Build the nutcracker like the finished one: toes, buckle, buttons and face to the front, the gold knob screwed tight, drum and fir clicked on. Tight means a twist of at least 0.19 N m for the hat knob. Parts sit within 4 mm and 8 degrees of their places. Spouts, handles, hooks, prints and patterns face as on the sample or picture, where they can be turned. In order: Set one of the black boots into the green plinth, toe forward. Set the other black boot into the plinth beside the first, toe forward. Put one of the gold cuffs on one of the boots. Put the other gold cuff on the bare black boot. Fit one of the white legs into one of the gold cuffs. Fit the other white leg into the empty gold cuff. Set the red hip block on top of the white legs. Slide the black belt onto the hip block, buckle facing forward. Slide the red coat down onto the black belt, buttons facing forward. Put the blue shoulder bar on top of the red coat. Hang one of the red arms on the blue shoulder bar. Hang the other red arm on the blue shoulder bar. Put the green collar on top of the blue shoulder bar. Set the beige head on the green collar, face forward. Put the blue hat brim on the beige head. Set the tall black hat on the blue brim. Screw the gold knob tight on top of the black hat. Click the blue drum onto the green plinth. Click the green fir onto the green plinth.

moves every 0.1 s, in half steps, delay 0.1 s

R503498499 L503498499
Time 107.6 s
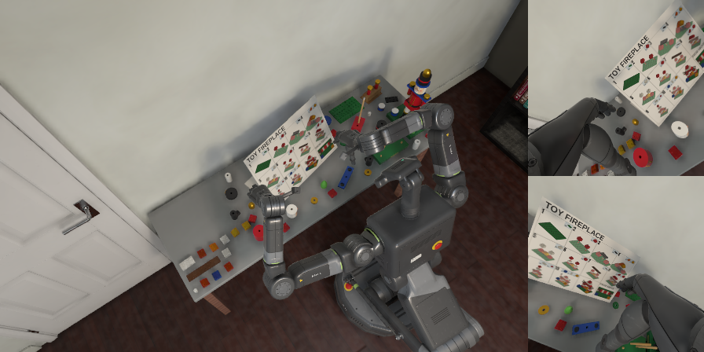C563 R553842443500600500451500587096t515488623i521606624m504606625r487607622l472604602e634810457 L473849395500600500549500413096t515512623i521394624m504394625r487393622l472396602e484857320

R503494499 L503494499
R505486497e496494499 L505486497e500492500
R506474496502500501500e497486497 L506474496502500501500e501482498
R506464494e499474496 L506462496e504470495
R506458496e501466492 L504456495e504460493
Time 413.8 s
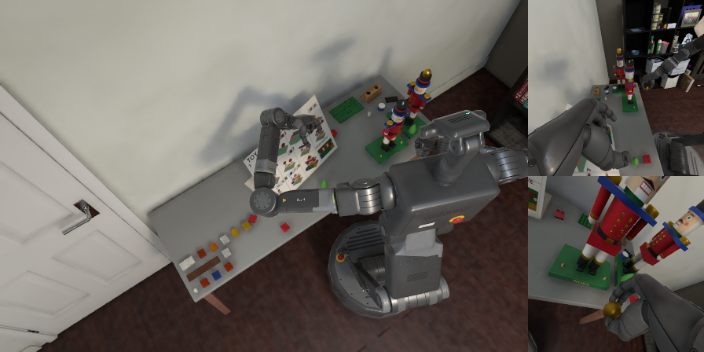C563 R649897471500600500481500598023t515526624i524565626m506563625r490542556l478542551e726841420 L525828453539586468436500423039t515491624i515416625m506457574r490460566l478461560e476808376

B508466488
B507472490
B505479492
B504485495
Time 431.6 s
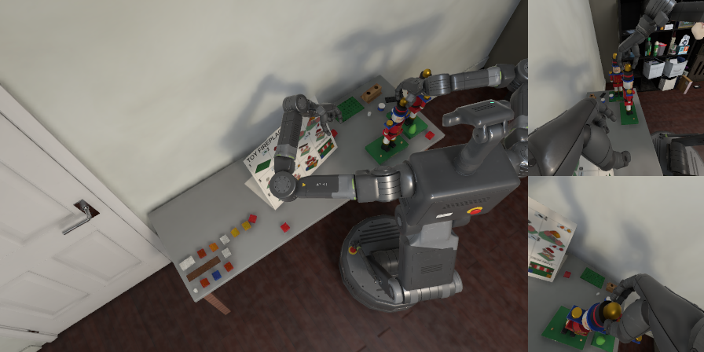C563 R616831492500600501446499584034t515521624i524570625m506570625r491542556l478541551e707786477 L543828464538586466433500425039t515491624i515416625m506457574r490460566l478461560e494808390

R501498498500398500500t500501500m500501500r499499504l500499503
R501498498500402500500r500499507l501498506
R501500498499404502500i499501500l500499503
R503498499501404503500r500499505
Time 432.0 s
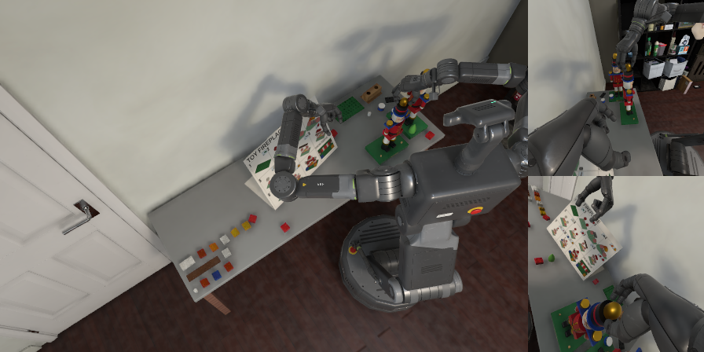C563 R616830492500600501405500532035t515522624i524571625m506571625r490541562l478540555e716788474 L543828464538586466433500425039t515491624i515416625m506457574r490460566l478461560e494808390

R503498499500402500500r500500502l500500502
R503498499503396499500r500500502
R503498497503388499500
R501500496502388501500l500500502
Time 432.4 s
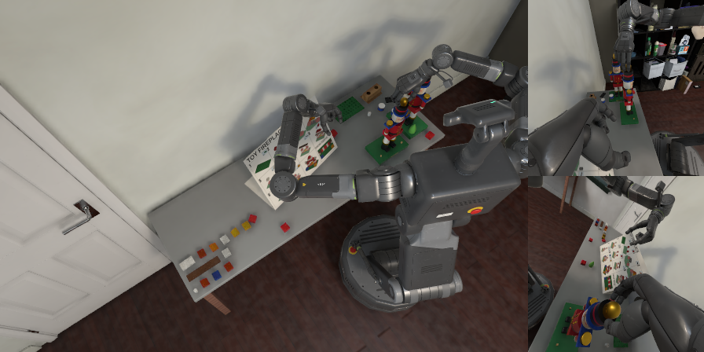C563 R616830492500600501406500466035t515522624i523572625m506571625r490541565l478540558e711794476 L543828464538586466433500425039t515491624i515416625m506457574r490460566l478461560e494808390

R501498496500394500500t500501500i500499500m500498500l501499502
R503498497500412500500t500504500i500496500m500495500
R503498497501434498500
R505498497503456499500t500504500i500496500m500495500
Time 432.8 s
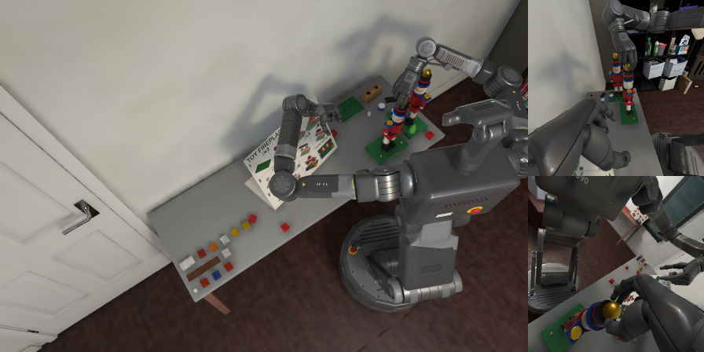C563 R615831492499600500442500418032t515523624i523571625m506570625r490541566l479539560e694797479 L543828464538586466433500425039t515491624i515416625m506457574r490460566l478461560e494808390

R503498497502474501500t500499500i500496500m500495500
R504498499502494501500i500496500m500499500e493490502
R503498499500510500500i500496500
R503498499500530500500i500496500m500501500
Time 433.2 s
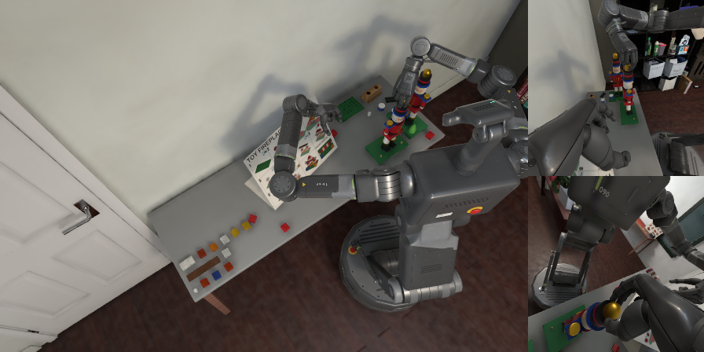C563 R616830492499600501459500409027t516523624i523565625m506565626r490541566l479539560e689796480 L543828464538586466433500425039t515491624i515416625m506457574r490460566l478461560e494807390

R503498499500548500500t500504499i500499499m500497499
R503498499500572500500t501514497i499496498m500493497r500500498l500501498
R503498499500592500500t502517496i499495498m500492497r500500497l500500497e581502485
R503498499499610502500i499494498l501500497 Le501506503
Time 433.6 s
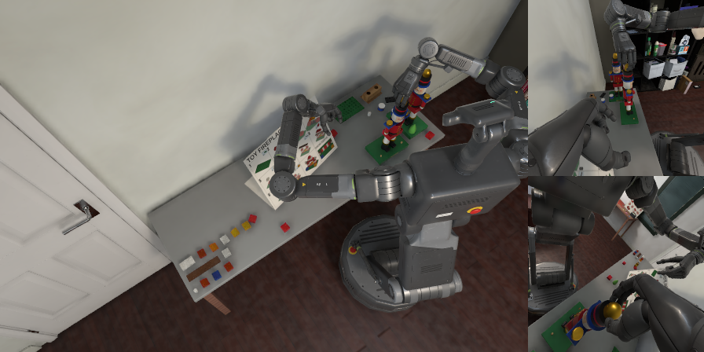C563 R616831492500600501429501429024t515525624i523564625m506564625r490541565l479539559e696797479 L543828464538586466433500425039t515491624i515416625m506457574r490460566l478461560e494807390

R503496499499614502500t501517496i499492498m499491497r500500497l501500497e590478475
R503496499499612504500t502518495i499491497m499490496r499500497
R503496499499606502500t502521494i499490497m499489496l500500498
R503498499499600502500t502522493i498489497m500488495r500500497l500500498
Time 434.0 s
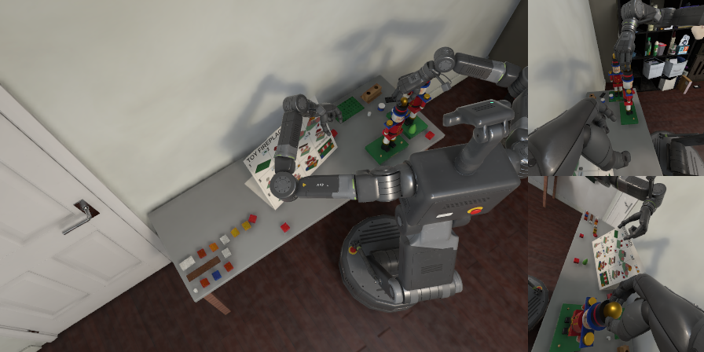C563 R616831492500600501401500488023t515526624i524564625m506564625r490540562l480539556e713794475 L543828464538586466433500425039t515491624i515416625m506457574r490460566l478461560e494808390

R501496498499596502500i498489497l500500498
R503496499499596502500t502522493r500501497l500501498e491482503
R503498499499602502500
R503498499499608502500
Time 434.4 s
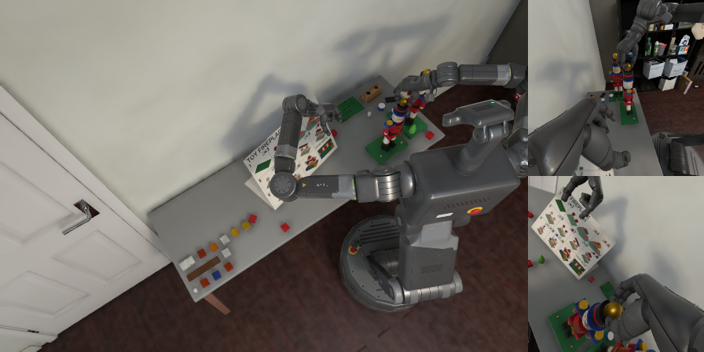C563 R616831492500600501418499558022t515527624i524564625m506564625r490541558l479540553e716788474 L543828464538586466433500425039t515491624i515416625m506457574r490460566l478461560e494809390

R503496499499608502500r500501498l500501499
R502496501499608502500
R502496501500592500500e418480519
R503496499500574500500r499501499l500501499
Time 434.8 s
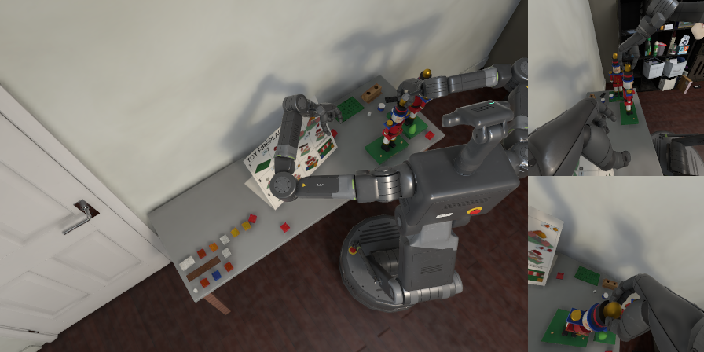C563 R616831492498600501476499597022t515526624i524564625m506564625r490542556l478541552e704785477 L543828464538586466433500425039t515491624i515416625m506457574r490460566l478461560e494809391

R503496497500550500500
R503498497500532500500
R503496497500516500500
hold
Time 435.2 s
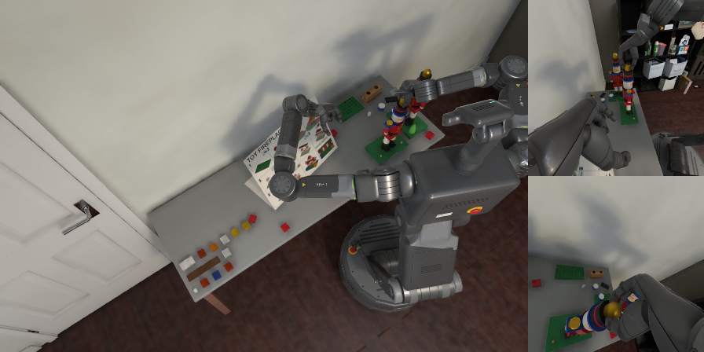C563 R616831492499600501506499600022t515527624i524564625m506564625r490542556l478542551e694784479 L543829464538586466433500425039t515491624i515416625m506457574r490460566l478461560e494808390

R503496499
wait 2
R503496499500498500500t501514496i499493498m500493497
R503496499500496500500t500502500i500499500m500499500
R503496499500492500500t500499500i500501500m500501500
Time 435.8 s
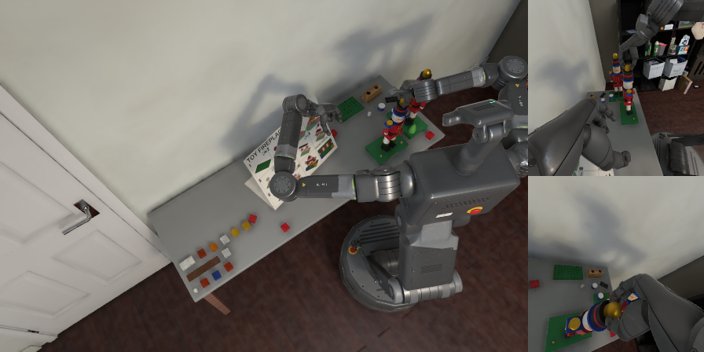C563 R616831492499600501508499600023t515526624i524564625m506564625r489542556l478542551e693784479 L543828464538586466433500425039t515491624i515416625m506457574r490460566l478461560e494808390

R503496497500484500500t500499500i500502500m500502500
R503498497500464500500t500499500i500502500m500502500
R503498499500442500500t500498500i500502500m500502500
R503498499500418500500t500496500i500504500m500504500e575506485
